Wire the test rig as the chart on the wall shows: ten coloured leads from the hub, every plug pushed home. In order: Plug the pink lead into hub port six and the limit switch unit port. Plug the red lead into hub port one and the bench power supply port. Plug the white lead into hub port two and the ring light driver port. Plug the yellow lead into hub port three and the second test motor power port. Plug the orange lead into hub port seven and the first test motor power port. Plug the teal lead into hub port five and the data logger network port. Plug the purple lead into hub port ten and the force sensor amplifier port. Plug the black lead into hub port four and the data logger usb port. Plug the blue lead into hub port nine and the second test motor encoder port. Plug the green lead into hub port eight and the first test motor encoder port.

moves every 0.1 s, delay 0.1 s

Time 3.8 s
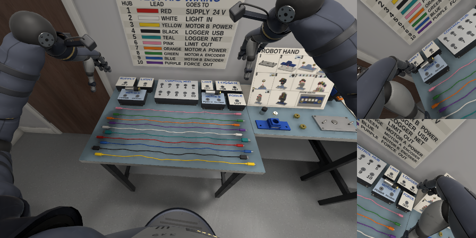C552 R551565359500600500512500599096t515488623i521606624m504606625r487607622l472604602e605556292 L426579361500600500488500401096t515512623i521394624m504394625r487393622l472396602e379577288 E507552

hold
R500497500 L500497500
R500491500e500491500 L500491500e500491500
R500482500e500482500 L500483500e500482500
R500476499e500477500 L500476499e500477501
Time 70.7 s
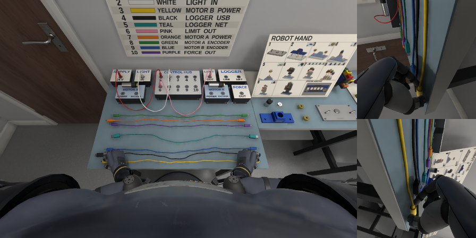C563 R580661281582558502500497600010t514529624i515565625m506544574r490540566l479539560e613601247 L419661281418557500502503400010t513471625i515436626m506457574r490460566l478461560e390608224 E500563

hold
Rt502500500 Lt504500500
Rt501505500i500496500 Lt503494500i500503501
Lt502494500i500502501
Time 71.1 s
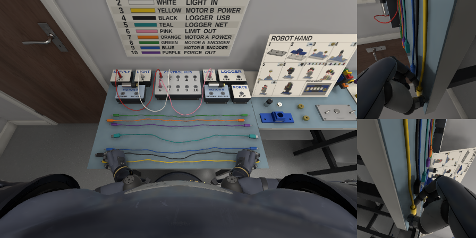C563 R579661281582558502500497600010t514529624i515565625m506544574r490540566l479539560e613601247 L419661281418557500502503400010t513471624i515435625m506457574r490460566l478461560e390608224 E500563

Ri500496500 Li500503501
Rt501505500i501495500 Lt502494500i501507500
Rt501504500i501495500 Lt502494500
Rt501504500i501494500 Lt501494500i501509499
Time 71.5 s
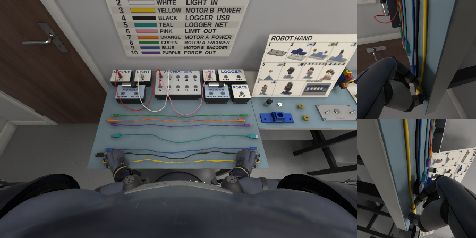C563 R579661281582558502500497600003t514534624i515561626m506544574r490540566l479539560e613601247 L419661281418557500502503400003t514465625i515438627m506457574r490460566l478461560e390608224 E500563

Rt501502499i500497499 Lt501498499i501506498
Rt501506498i501493498m500500499r500500499l500501499 Lt502494498i502510497
Rt502510496i502489496m500500497r500500497l501500497 Lt502490496i502514495m500500497r500500497l501499498
Rt502512496i502489496l501501497 Lt502487495i502515495
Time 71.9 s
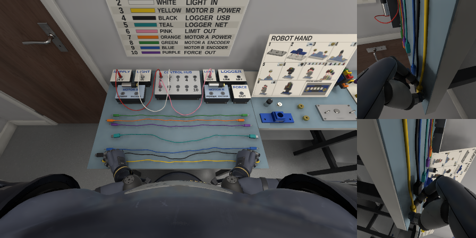C563 R580661281582558502500497600001t514535624i516559626m506544574r490540565l478539559e613601247 L419661281418557501502504400001t514464625i515440626m506457574r490460566l478461559e390608224 E500563

Ri502488496m500500497r500500497 Lt502488496m500500497r500500497l501499497
Rm500500497r500500497l501501497 Lm500500497r500500497
Rm500500497 Lm500500497l501500498
Rm500500497r500500497l500500498 Lm500500497r500500497l500500498
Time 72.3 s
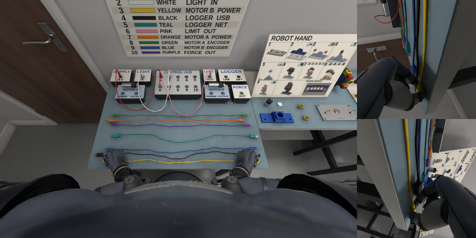C563 R580661281582558502500497600001t514536624i516559625m506544570r490540561l479540555e613601247 L419661281418557501502504400000t514463624i515440626m507457570r490460562l479460556e390608224 E500563

Rm500500497r500501497l500500498
Lm500500497r500499497l500500498
Rm500500497r500501498l500501498
R499499500t502515495i503485494m500500497r500501498 L500499499t502485495i503519493m500500497r500499498l500499498
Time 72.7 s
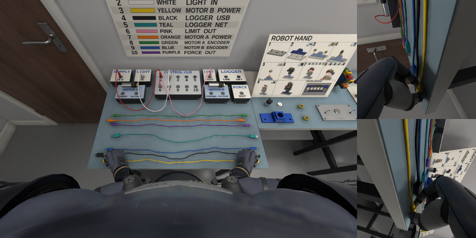C563 R580661281582558502500497600001t514536624i516559626m506544566r490541558l479540553e613601247 L419661281418557501502504400000t514463624i515440626m507456566r490459558l479460554e390608224 E500563

R497495501t502517494i503483493e500501496 L502494500t503483494i504520492m500499497r500499498l500499498e503501493
R496489503t502515495i502485494m500501498r500501499l500501499e500500494 L504487502500500499500t502484495i503518494e506501487
R495485503500500502500t502511497i501491497m500501498r500501499e502499495 L506482504500500497500t502489497i502512496l500499498e506500486
R495482504500500504500t501508498i501493498e504496495 L509479506500500494500t501491497i500509497r499499499l500499499e507500486
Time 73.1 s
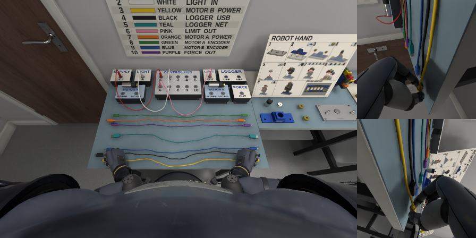C563 R578656282581559502500497600001t514536624i516558625m506546563r490542556l478542551e614601245 L421655282420560500502503400000t514464625i516441626m507455563r490458557l478459551e392608219 E500563

R493480507500499508500e507493493 L512476510500500491500i501510497e509502485
R491478512500499512500m500499501e508492491 L515475515500501488500t502491497e509505493
R489476518500500515500e508492492 L520477521500501485500e510509506
R488477524500500517500e507491499 L524480526500500484500e513513515
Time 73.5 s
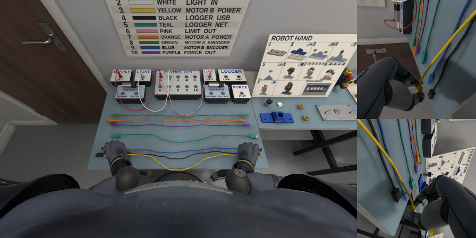C563 R574648287570571502500497600001t514536624i516559626m506545563r490542556l478542551e617598242 L428647288431572501502502400001t514464624i516441626m507455563r489458556l478458551e396610217 E500563

R488481528500500517500 L527484530500500483500
R487485531500499518500 L528488531500501482500
R487488532500499518500 L528489531500501482500
R488489532500500518500t502510497i502490497 L528489531500500483500t501490497l501500501
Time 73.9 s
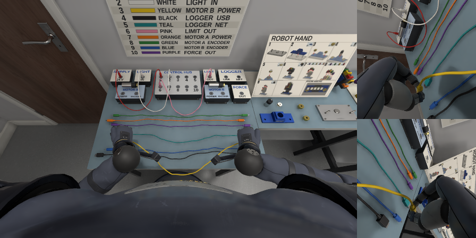C563 R567642300549587502500498600001t514536624i516559626m506545564r490542556l478542551e619594245 L440642301452587501502502400001t514464624i516441626m507455563r489458556l478458551e404618226 E500563

R488489532500500518500t502509497i502491497 L528490531500500483500
R488490532500500518500t502511497i502490497m500500499 L528491531500501482500t501491497
R488491532500500518500t502512496i502488496r500501500 L527491531501501482500t502489497i502512496e519508526
R488491532500499517500t502514495i502486495 L527490532501500482500t502487496i502513495
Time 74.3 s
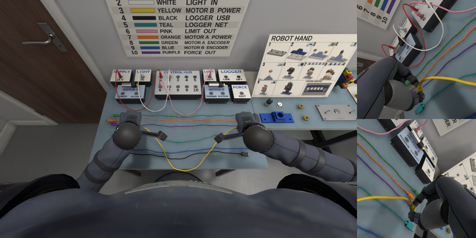C563 R561638313525597501501499600001t515536624i517559626m507545563r490542556l478542551e621591250 L453638314476597501501501400001t514464624i516441626m507455563r489457556l478458552e414623237 E500563

R488490532500499517500t502515495i502484494 L527491531500500482500t502488497i502512496l500500499
R488490532500500518500t502517494i502483493e502493511 L528491531500500482500t501490497i501509497
R488491532500500518500 L528491531500500483500t502489497i502511497
R488491532500500518500 L527491531500501483500t502487496i502513496e514500525
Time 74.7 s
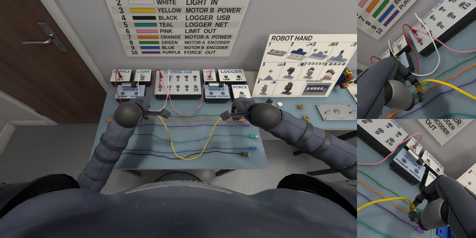C563 R555634327499600501500499600000t514536624i516558625m507545563r490543556l478542551e621589255 L467634328501600500502500400001t514464625i516441626m507455563r489458556l478458551e424625247 E500563

R488491532500500518500 L527492531501501482500t502485495i502515495r500499500e505497526
R488491533500500518500 L527492531501500482500t502484494i503516494e500495527
R488492532500500518500 L527492531500500482500t502482493i503518493e496492529
R488492532501500518500 L526492531500500482500t503481493e499493526
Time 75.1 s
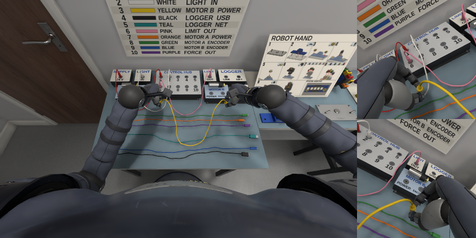C563 R548630341473596500500500600000t514536624i516558625m507545563r490543556l478542551e619590260 L480630342527596500501500400000t514464624i516441626m507455563r490457556l478458551e425623260 E500563

R488492531501500517500 L526493530500500483500i503519493e502494522
R490493528500500515500 L525494527500500484500t503482494e499493521
R491494524500500513500 L521494523501500487500e497492518
R492495520500500512500t503515495i502485495 L516496519501500489500e500494514
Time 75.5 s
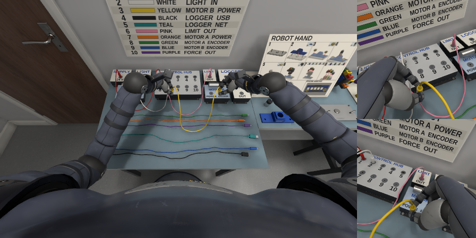C563 R543627354452588500500500600000t514536624i516558625m507545563r490543556l478542551e615593265 L491627354548588500501500400000t514464624i516442626m507455563r490457556l478458551e425620269 E500563

R493496516500500510500t502510497i501490497m500501500r499500499 L514497516500500490500e498495512
R495497512501500507500t502507498i501493498 L511497511500500493500t503484494i502517493e496495510
L505498506t503486495i502514495e496497505
Rm500500501r500500501 L501500501501500499500t503490497i502510497m500499499r500500499
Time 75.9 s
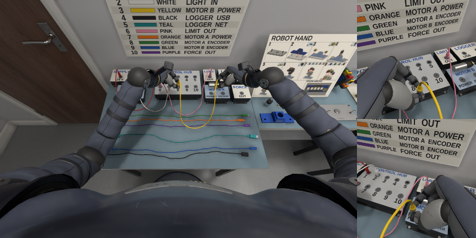C563 R540626359443582500500500600001t515536624i516559626m507545563r489543556l478542551e613594267 L496626359557582500500500400000t514464624i516442626m507455563r490457556l478458551e424618274 E500563

R500500499 Lt502490497i501509497m500499500
Li501509497r500501500l500500501
R500500500 Lm500500501r500500501
hold
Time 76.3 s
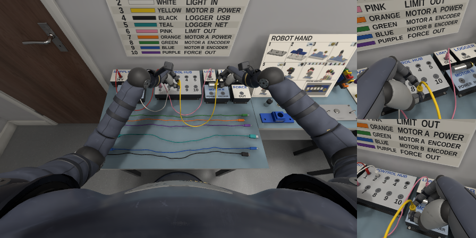C563 R541625359443582500500500600001t515536624i516559626m507545563r490543557l478542551e613594268 L496626359557582501500500400001t514464624i516441626m507455563r490457556l478458551e424618274 E500563

hold
hold
hold
R500500504 L500500508499492500500
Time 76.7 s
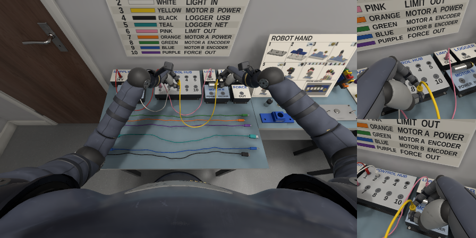C563 R540625359443582500500500600001t515536624i516559626m507545563r490543557l478542551e613594268 L496626359557582501500501400001t514464624i516441626m507455563r490457557l478458551e424618273 E500563

R501500508499501500500 L500500516499485500500e511500505
R501500510499502500500 L501499520500482500500i502511497l501500500e509497509
R501501509500502500500 L500500520500482500500i502510497e507496511
R501503508 L500500519500482500500e509495512
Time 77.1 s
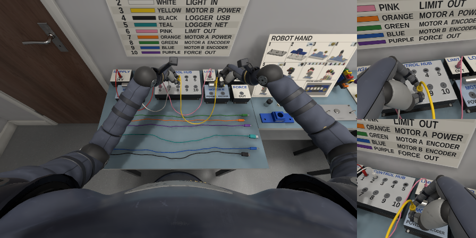C563 R541626362443582501502500600001t515536624i516559626m507545563r490543557l478542551e611595270 L496626367556582514524499403001t514464624i516441626m507455563r490457557l478458551e428617277 E500563

R500505507500501500500 L500500519500482500500e510494513
R500506507500502500500 L501499519500482500500e511493515
R501508506500502500500 L501500519500482500500e512492516
R501508504501502500500 L501500520500483501500e512490517
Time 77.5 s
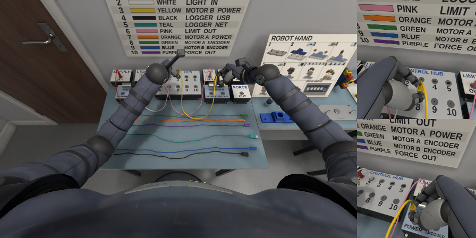C563 R541628366443582502504500600001t515536624i516559626m507545563r490543557l478542551e609596271 L496626376550582528549499413001t514464624i516441626m507455563r490457557l478458551e433614283 E500563

R500509502 L501500520500483501500e513488518
R500509502500502500500 L501500519500482500500t502490497e515488518
R500510502 L501502519500482500500e520489515
R500510501500502500500 L501504519500482500500e525490513
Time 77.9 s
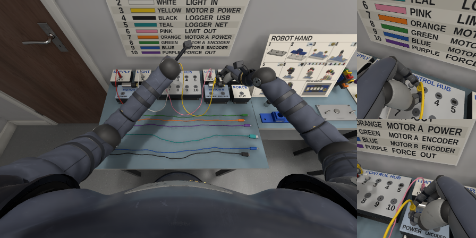C563 R541632367443582504506500600001t515536624i516559626m507545563r490543557l478542551e608598271 L496626385541582540570499429001t514464624i516441626m507455563r490457557l478458551e440609291 E500563

R500510500 L502506518500482500500e524487514
R500509500500501500500 L502509516500482500500t502488496i501512496e521484516
R500509500500501500500 L502512514500482501500t503486495i502514495r500500499e520482516
R500509500 L501516511500482501500t503491497i501509497m500500499e521482514
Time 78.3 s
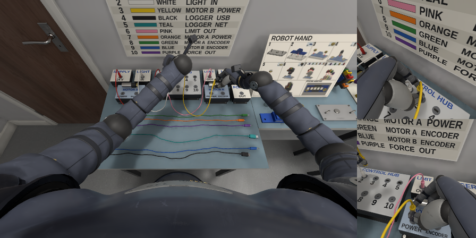C563 R541637367443582505508500600001t515536624i516559626m507545563r490543557l478542551e607600270 L496630392529582549587499450001t514464624i516441626m507455563r490457557l478458551e450603297 E500563

R500509500 L501518508500484500500t503489497i502511497e521483512
R500510500 L501519504500489500500t502491497i501509497e514487508
R500510500 L500520502500494500500t501489497i501511497e507491506
R500509500 L499519500t501491497i501510497e502494504
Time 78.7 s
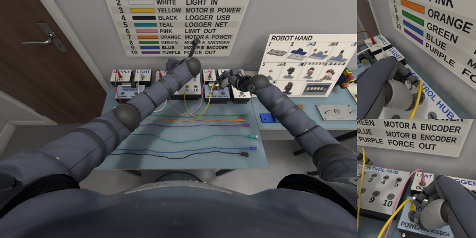C563 R541641367443582505508500600001t515536624i516559626m507545563r490543557l478542551e606601270 L496638395520582554594500466001t515464624i516441626m507455563r490457556l478458551e456597301 E500563

R499507500 L499516500m500500501e499495503
L499509500500500500500i502511496e499497503
R500501500
hold
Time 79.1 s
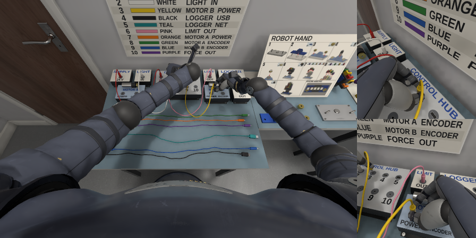C563 R541643367443582505508500600001t515536624i516559626m507545563r490543557l478542551e605601269 L496643395519582554594500466001t515465624i516442626m507455563r490457556l478458551e456596302 E500563

hold
R500502500 L501502499
R500505500 L501504499e500499501
R499505499 L501504499e498497503
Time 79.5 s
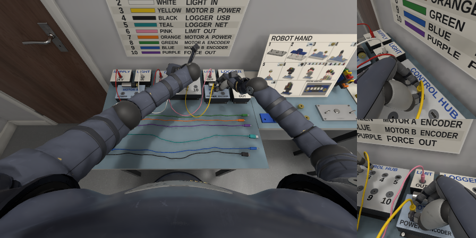C563 R541644367443582505508500600001t515536624i516559626m507545563r490543557l478542551e605602270 L496644395519582554594500466001t515465624i516442626m507455563r490457556l478458551e456596302 E500563

R499504499 L499503500e498497503
R500503500 L500503500e499497502
R500503500 L500504500e499497502
R500503500 L500504500e499497502
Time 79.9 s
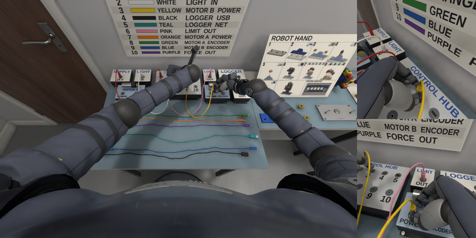C563 R541645367443582505508500600001t515536624i516559626m507545563r490543557l478542551e605602269 L496645395519582554594500466001t515465624i516442626m507455563r490457556l478458551e455594304 E500563

R500504500 L500503500e499497502
L500502500
Rt500508498i501491497
Rt501510497i502489496r500500499 Lt501489497
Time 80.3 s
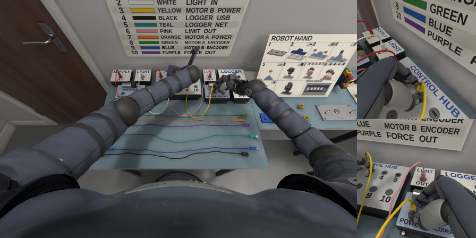C563 R541646367443582505508500600001t515536624i516559626m507545563r490543557l478542551e604602270 L496646395519582554594500466001t515465624i516442626m507455563r490457556l478458551e455593304 E500563

Rt501512496i502487495 Lt502487496i502512496
Rt501514495i502486495m500500499 Lt502486496i502514495
R500503500t502521492i503481492m500499500 L500502500t502480493i503520492
R501506500t504530486i506472486 L500505500t504471488i505528487
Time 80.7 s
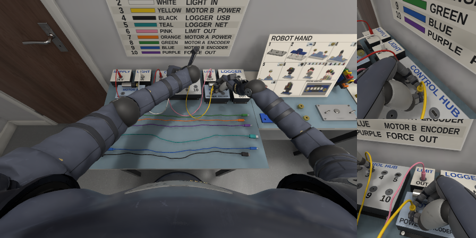C563 R541646367443582505508500600000t515536624i516558625m507545563r490543556l478542551e604602270 L496646395519582554594500466001t514464624i516442626m507455563r490457556l478458551e455593304 E500563

R501509500 L499508500t504468485i506531484e500498501
R501511500i506471485m500501500 L499510500e500497502
R500512500t503529487 L499511501m500500499e502497502
R500512500 L500512501e502498501
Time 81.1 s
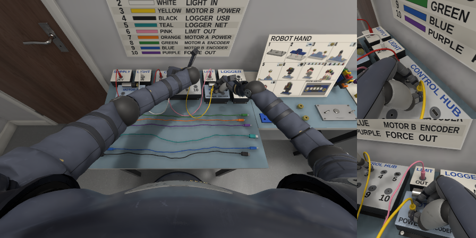C563 R542648368443582506508499600000t516537624i516558625m507545563r490543556l478542551e604603270 L496648396519581555594500466000t515463624i517442626m507455563r490457556l478458551e455592306 E500563

R500511500 L500511501e502499501
hold
hold
R500505500 L500504501
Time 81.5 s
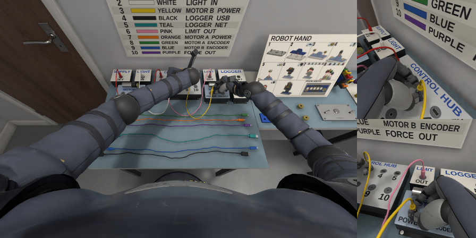C563 R542648368442582506508499600000t515537624i516558625m507545563r490543556l478542551e604603270 L496648396519581555594500466000t515463624i517442626m507455563r490457556l478458551e456592306 E500563

R500501500 L500501501
R500499500 L500499501e496495504
R500497500 L499498501e496494505
L499498500e498496503
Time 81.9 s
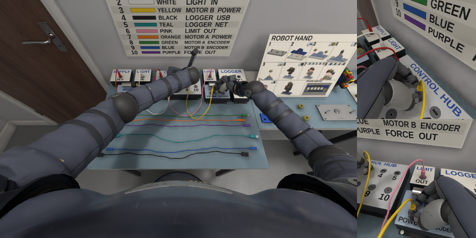C563 R541648367443582505508500600000t515537624i516558625m507545563r490543556l478542551e604603269 L496648395519582554594500466000t514463624i517442626m507455563r490457556l478458551e454590306 E500563

Rt502522491i504478490m500500499r500501499 Lt504476490i504525489l500500499
Rt502524490i504477489 L500498500t502484495i502517494r500499499
Rt503527488i505474487 Lt503482494i503519493
Rt503529486i504471485 Lt503485495i503517494
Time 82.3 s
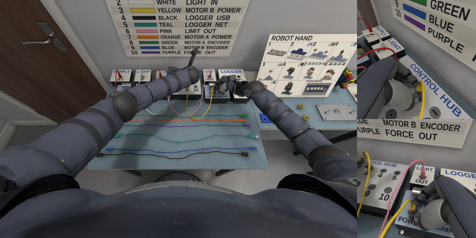C563 R541648367443582505508500600000t514537624i518558625m507545562r490544556l478542551e604603269 L496648395519582554594500466000t514464624i516441626m507455562r490456556l478458550e454590307 E500563

Lt503484495
R500498500t505529487 Lt503481493i503520492
Rt503518493i503482492 Lt503482494i503519493m500500501r500501501l500500501
Rt501503499i501497499 Lt502490497i501511496m500502503r500501502l501502502
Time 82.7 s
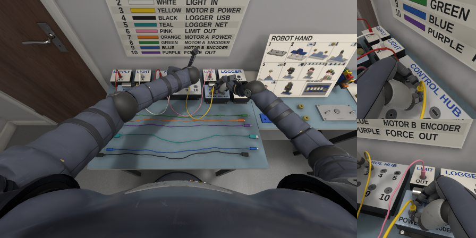C563 R541648367443582505508500600000t513537624i516558625m507545562r490544556l478542551e604603269 L496648395519582554594500466000t514464625i518442626m507455563r490457556l478458550e454590307 E500563

Rt500499500i500501500 Lt501502499i498500498m499500507r500501505l500501504
Rt500498500i500502500 Lt501507500i498494499m499501509r500502509l501502507
Rt500497500i499503500 Lt501507500i498494499m500500508l501501507
Rt501495500i499505500m500500502r500499501l500499501 Lt501506500i498494500l501501504
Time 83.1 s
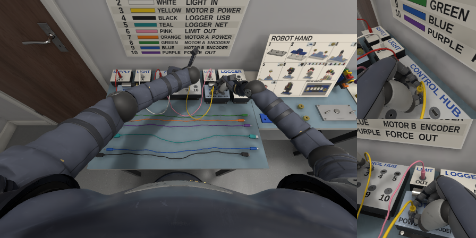C563 R541647367443582505508500600004t513533624i516560625m507545562r490544556l478542551e604603269 L496647395519582554594500466007t515469624i516437625m506456572r490459564l479461557e454590307 E500563

Rm500497504r500497503 Lt500502500i499498500m500500502l500500502
Rt502497500m500499505r500498506l501498505 Lr500501501l500500501
Rm500499508r500499504l501499504
Rr500501505
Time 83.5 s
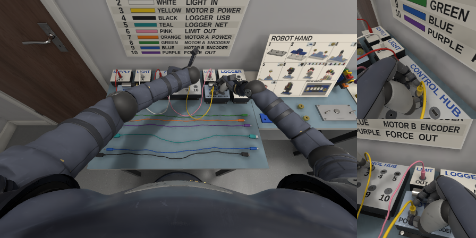C563 R541647367443582505508500600010t514529624i515565625m507544568r490541561l478540555e604603269 L496648395519582554594500466011t515471624i515435625m506456574r490460566l479461560e454590307 E500563

R501498499m499500505r500499505l500499504 L499496498
R503493499 L498486495e485496505
R505487499m500500502 L496476490e478492509
R506483499m500500502r500500501l501500501 L496469487499501502500e476490508
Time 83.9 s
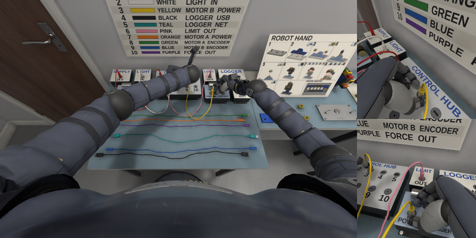C563 R543644367443582505508500600010t515529624i515565625m506543573r490540565l478539559e606601269 L495640392519582554594500466010t515471624i515435625m506456574r490460566l479461560e448588309 E500563

R506481498 L495467485497504504500
R507481497 L491471483494507508500
R504480496500500498500l500500501 L484479482492509512500
R502480496499499492500 L477489481491510513500
